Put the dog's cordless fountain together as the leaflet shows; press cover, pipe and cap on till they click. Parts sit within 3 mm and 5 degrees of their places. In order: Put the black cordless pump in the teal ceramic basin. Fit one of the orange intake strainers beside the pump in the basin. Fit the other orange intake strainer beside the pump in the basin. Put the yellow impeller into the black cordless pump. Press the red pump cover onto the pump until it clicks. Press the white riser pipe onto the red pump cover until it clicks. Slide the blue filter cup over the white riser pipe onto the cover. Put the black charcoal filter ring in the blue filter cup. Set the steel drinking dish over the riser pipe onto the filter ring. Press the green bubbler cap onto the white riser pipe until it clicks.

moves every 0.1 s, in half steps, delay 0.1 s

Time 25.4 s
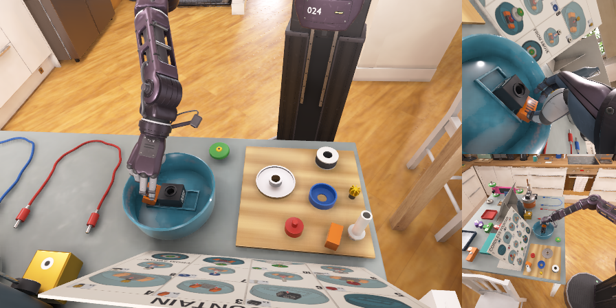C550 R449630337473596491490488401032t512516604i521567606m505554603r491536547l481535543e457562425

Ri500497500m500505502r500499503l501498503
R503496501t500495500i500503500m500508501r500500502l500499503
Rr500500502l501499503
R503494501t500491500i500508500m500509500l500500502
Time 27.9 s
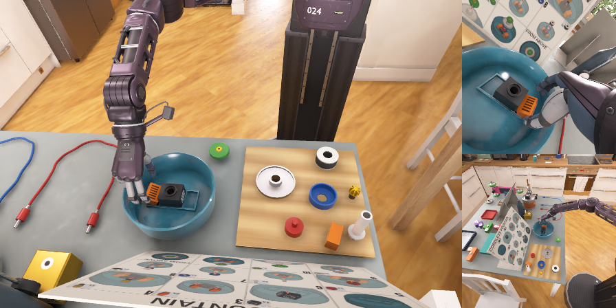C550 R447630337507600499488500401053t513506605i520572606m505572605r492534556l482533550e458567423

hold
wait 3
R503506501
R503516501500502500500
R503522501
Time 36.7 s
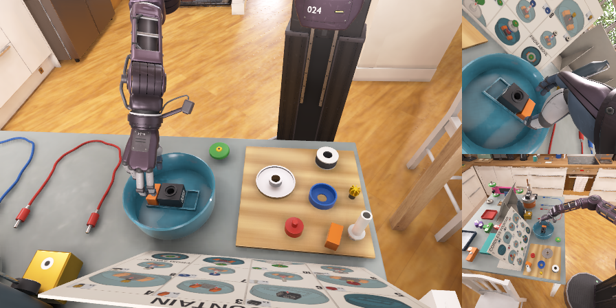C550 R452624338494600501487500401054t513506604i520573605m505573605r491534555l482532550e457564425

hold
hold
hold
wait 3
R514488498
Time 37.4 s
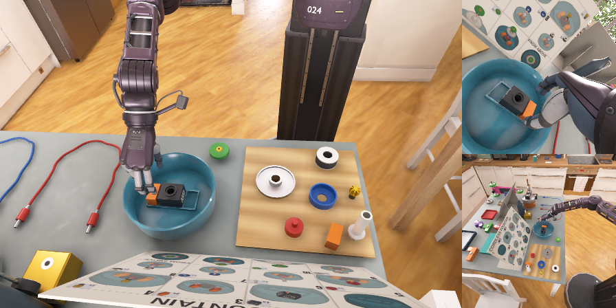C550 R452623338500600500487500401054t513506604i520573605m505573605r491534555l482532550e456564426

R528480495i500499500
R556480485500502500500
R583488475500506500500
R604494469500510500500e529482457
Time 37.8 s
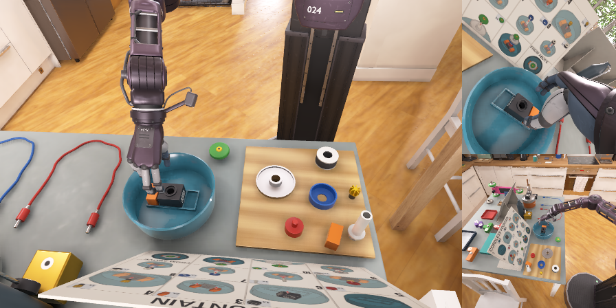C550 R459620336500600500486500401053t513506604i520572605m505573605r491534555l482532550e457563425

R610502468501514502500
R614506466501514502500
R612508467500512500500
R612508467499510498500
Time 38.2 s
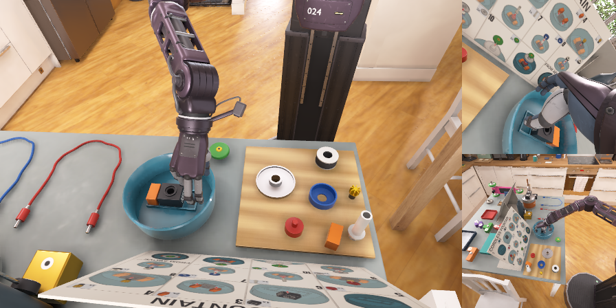C550 R480621329499600500477500403053t513506604i520572605m505573605r491534555l482532550e464560415

R612508467500510500500e564502440
R614508466500512500500e574500438
R614508466500512500500
R614510466500510500500
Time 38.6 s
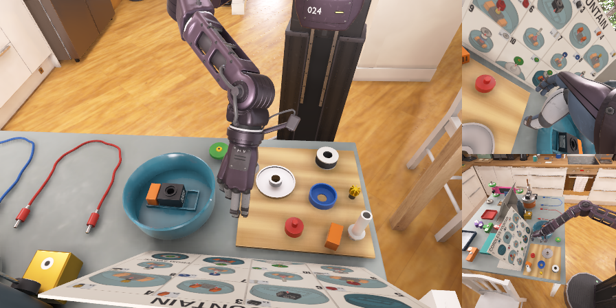C550 R502623322500600500470500405053t513506604i520572605m505573605r491534555l482532550e476561404

R614508466498510501500
R614510466498512501500
R612512467500514500500e611520459
R607514470500512500500e612530467
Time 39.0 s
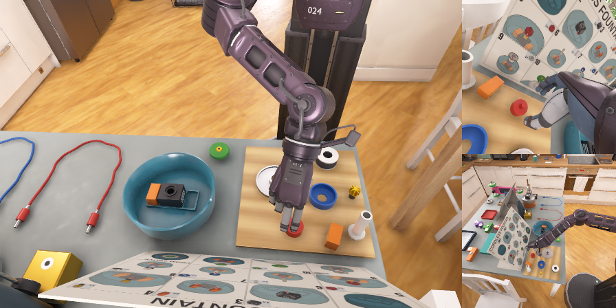C550 R524625315500600500463500407053t513506604i520572605m505573605r491534555l482532550e494564393

R599518471498508501500e610542477
R570524481498504501500e582548489
R543524488e554542499
R516516497
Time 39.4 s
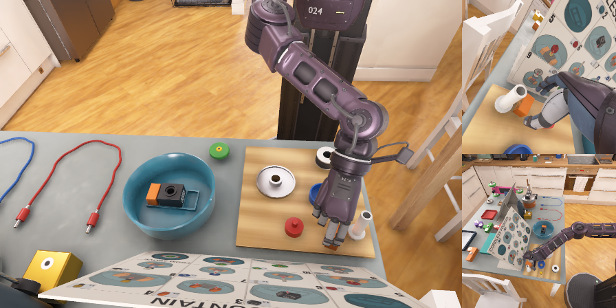C550 R541629309500600500458500409053t513506604i520572605m505573605r491534555l482532550e515572388

R504506500
hold
hold
hold
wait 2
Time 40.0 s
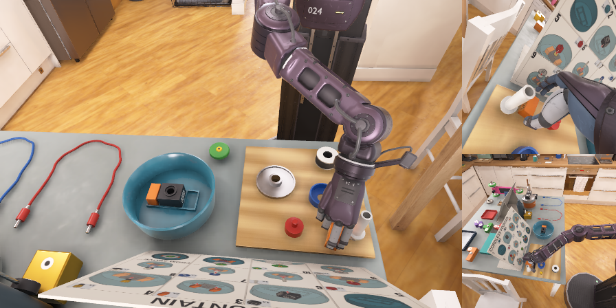C550 R542631309500600500458500409053t513506604i520572605m505573605r491534555l482532550e517575388

R499500503
hold
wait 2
R503498501
hold
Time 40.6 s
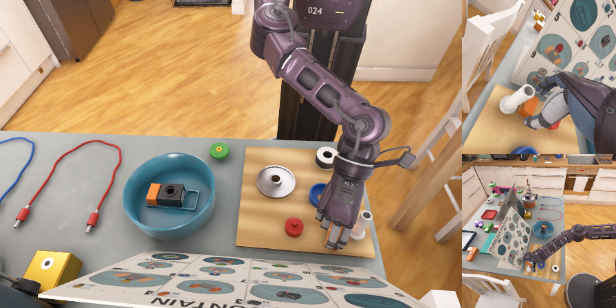C550 R542631309500600500458500409053t513506604i520572605m505573605r491534555l482532550e517575389

hold
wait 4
R500510500
R499520498t500506500i500495500m500495500
R499528498
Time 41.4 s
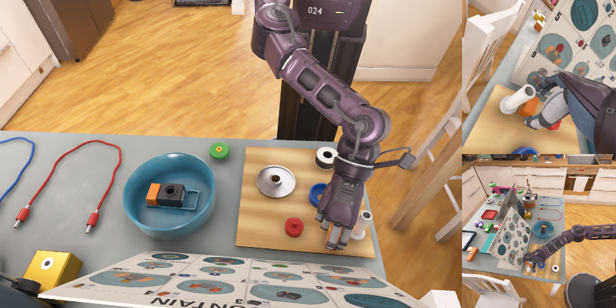C550 R542632309500600500458500409053t513506604i520572605m505572605r491534555l482532550e518575389

R500526500i500495500m500495500e509528505
R501518502t500504500i500495500m500495500
Rt500504500i500495500m500495500
R501498502500500500500t500504500i500495500m500495500
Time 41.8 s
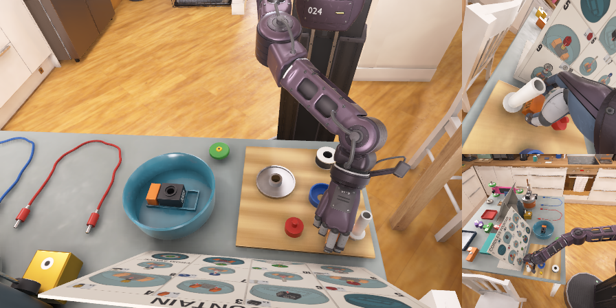C550 R542637309500600500458500409040t513512604i520565605m505566605r491534555l482532550e519580389

Rt500501500i500499500m500499500
Rt500509499i500496499m500497499r500500499
Rt501518497i499493499m500493498r500500497l501500498
Rt502522495i499490498m500491497
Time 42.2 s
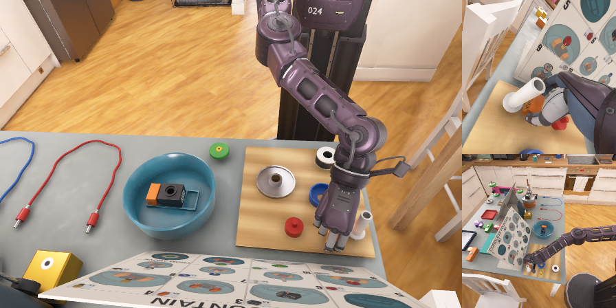C550 R542636309500600500458500409038t513513604i520564605m505564605r491534555l482532550e519580389

R501490502m500491497l501501498
R496476502t502521495i499488498m500489497r500500498l501501498
R480460509r500500498
R455450517r500500498l500500498
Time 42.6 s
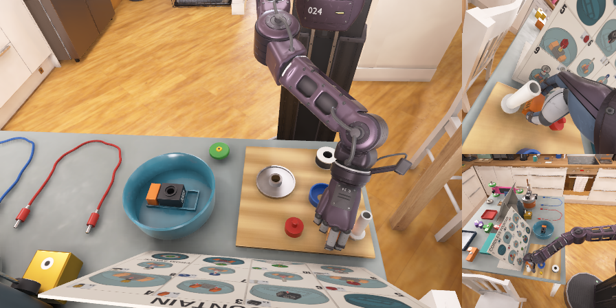C550 R541634309500600500458500409036t513514604i520564605m505564605r491534552l483533547e518579389

R429450526500496500500
R408458533500488500500r500500498l500500498e384474524
R398470537500482500500e379476537
R395480539502482499500e387482546
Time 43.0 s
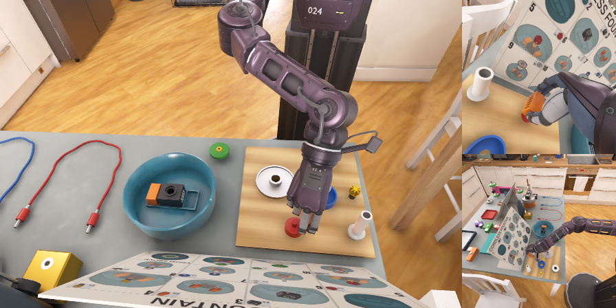C550 R526625314500600500462499407036t513514604i520563605m505564605r492534550l482533545e500574392

R395484539502486499500r500501498l500501499e399486550
R394486537502488499500
R394488537500488500500
R396486536500486500500
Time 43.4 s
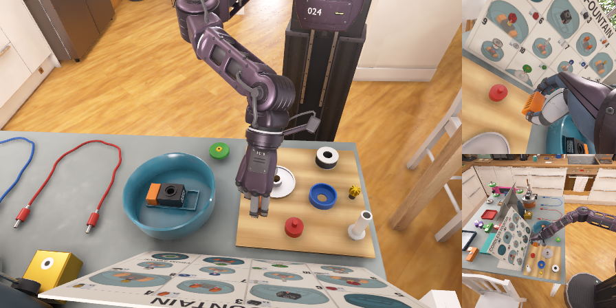C550 R505622321500600500472500404036t513514604i520563605m505564605r492534548l482534544e479571401

R396486538500486500500
R395486539500484500500e437488562
R398492537500484500500
R404496535500488500500
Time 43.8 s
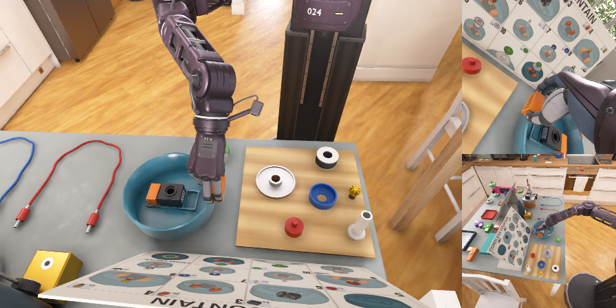C550 R484619329500600500482500402036t513514604i520563605m505564605r492534548l482534544e465569414

R420504528501492502500
R448514520
R474516511
R491508504
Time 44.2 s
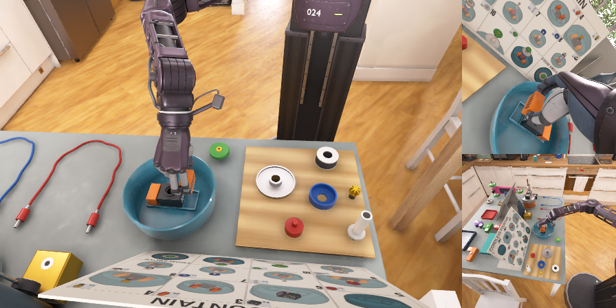C550 R469621334500600500487500401036t513514604i520563605m505564605r492534548l482534544e459570422

hold
hold
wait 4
R505498502
hold
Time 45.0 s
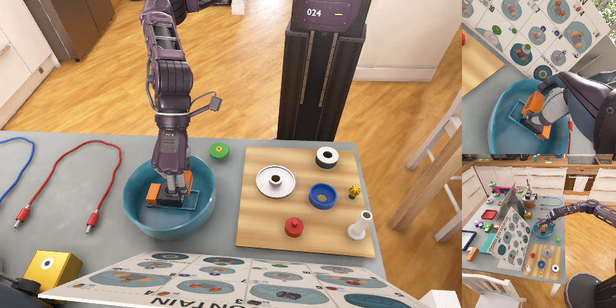C550 R468622334500600500487500401036t513514604i520563605m505564605r492534548l482534544e459571423

hold
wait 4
R503508501497500499500
R503520501495500498500
R501536502495500498500
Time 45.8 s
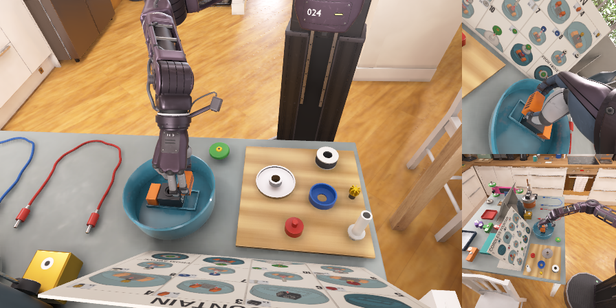C550 R469623334500600499487499401036t513514604i520563605m505564605r492534548l482534544e458571423

R501544502
R501546502
R503540501498500501500
R503530501
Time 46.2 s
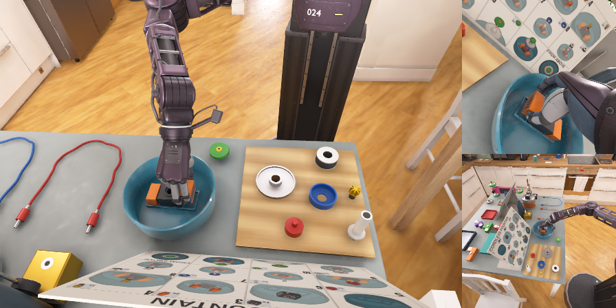C550 R468631334501600497487498401036t513514604i520563605m505564605r492534548l482534544e459575423

R503518501
R503514501
R503514501
hold
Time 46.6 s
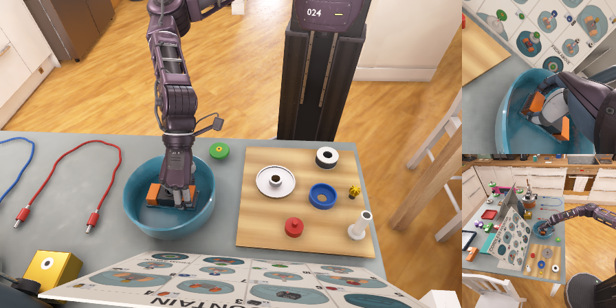C550 R469636334501600497487497401036t513514604i520563605m505564605r492534548l482534544e459578423

R503502501
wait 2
Rt501511498i499494499m500495499r500501500
R503496501t500499500i500499500m500499500r500500499
R503494501t500498500i500502500m500502500r500499500
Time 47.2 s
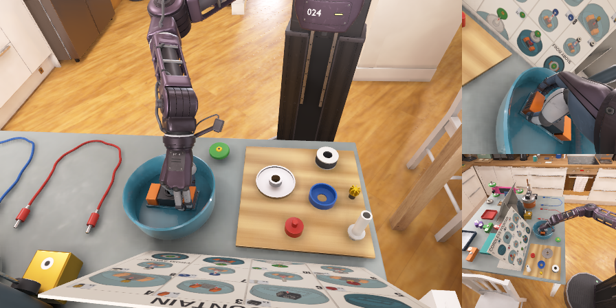C550 R469636334501600497487497401037t513514604i520563605m505564605r492535548l482534544e459579423

R503490501t500496500i500504500m500504500r500499500
R503478501t500495500i500508500m500507500r500500502l500500501
R510464502t500496500i500506500m500505500r500499503l500500503
R533446501t500498500i500503500r500500506l500499502
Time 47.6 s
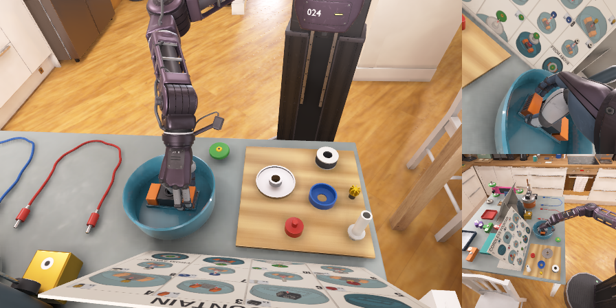C550 R469634334501600497487497401048t513509604i520569606m505569605r492534549l482534544e459578423

R559438501t500507500i500494500m500495500r500500506l501499505e501466491
R589446499500498500500t500506500i500490500m500495500
R609464501502494499500t500506500i500495500m500495500
R618482502502492499500t500504500i500495500m500495500
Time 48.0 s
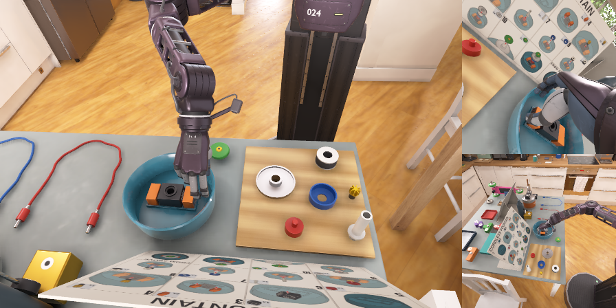C550 R481624334501600497488497401039t513513604i520564606m505566605r492534555l482533549e459572422

R620492501503492501500t500504500m500495500
R622500500503492501500t500501500i500499500m500499500e538498456
R622500500t500505499i500496499m500497499
R620500501500494500500t500502500i500499500m500499500
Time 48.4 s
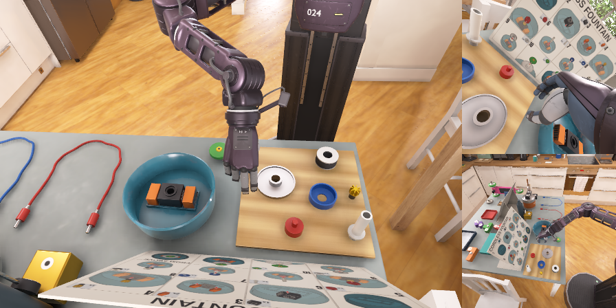C550 R505622333500600498493498400033t513516604i520561606m505562605r492534555l482533550e465572414

R620500501500494500500t500506499i499496499m500496499
R623502502502492499500t500500501i500501500m500500501
R620500501502494499500e565502453
R620502501500492500500e573496451
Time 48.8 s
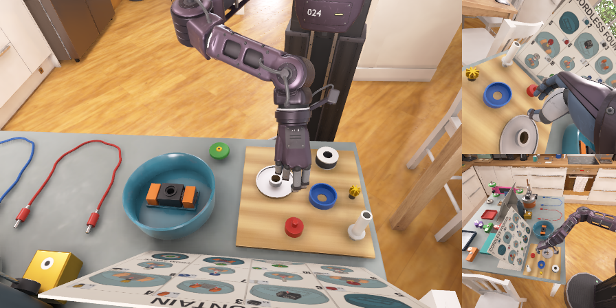C550 R528623333501600499497499400027t513520604i520559605m505560605r492534555l482533550e476573404

R618504502501492502500t500499500
R614514501
R600522501502496499500
R571528502
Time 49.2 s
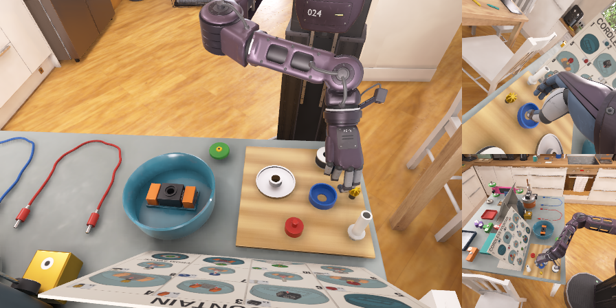C550 R551625333500600500501500400029t513518605i520560605m505561606r492534555l482533550e491574395

R538528503
R514520503
hold
hold
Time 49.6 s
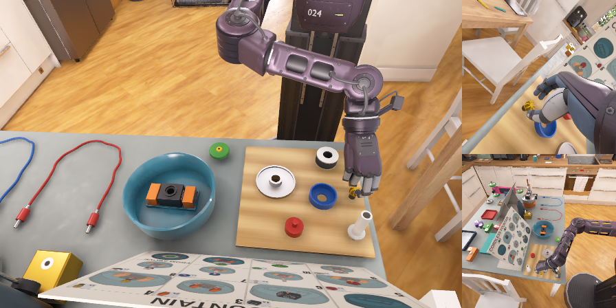C550 R558629333500600500502500400029t513518605i520560605m505561606r492534555l482533550e499578392

hold
hold
hold
R501500502
hold
R501500502
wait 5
R502508499498500501500
R502518499499500503500t500506500i500496500m500494499
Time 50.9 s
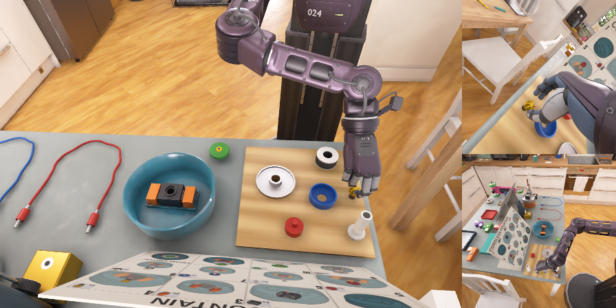C550 R558629333501600500502500400029t513518605i520560605m505561606r492534555l482533550e499578392

R502524499
R502522499i500496500m500494500
R501514502t500505500i500496500m500495500
R501506502i500496500m500495500
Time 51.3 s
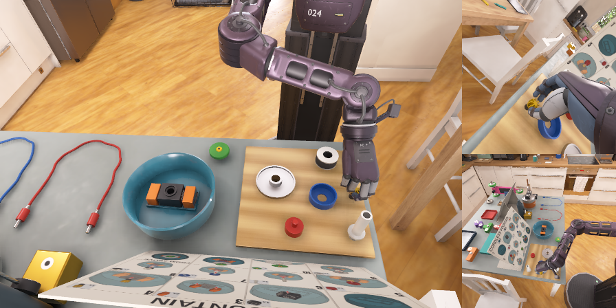C550 R558634333500600500502500400019t513524605i520556605m505554605r492534555l482533550e500580393

Rt499500500i500495500m500499500
Ri500495500
Rt500505499i500499500m500498499
Rt501512497i499499499m500495498r500500499l500500499
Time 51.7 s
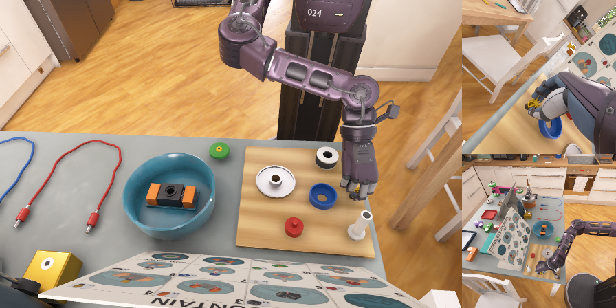C550 R558634333500600500502500400016t512523605i520552606m505553606r492534555l482533550e500581393

Rt502514497i499498499m500494498r500500497l500500498
R501492502t501511497i499496499
R496478502l501500498
R479464502i499494498r500500498l501500498e476472504
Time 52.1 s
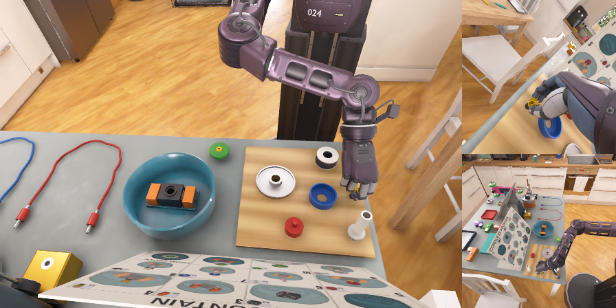C550 R558633333500600500502500400014t513526605i520553606m506553606r492534553l482533548e500581393

R451454503m499493497r500500498
R423456503
R403468502t501512497i499496499r500500498l500500498
R392480503
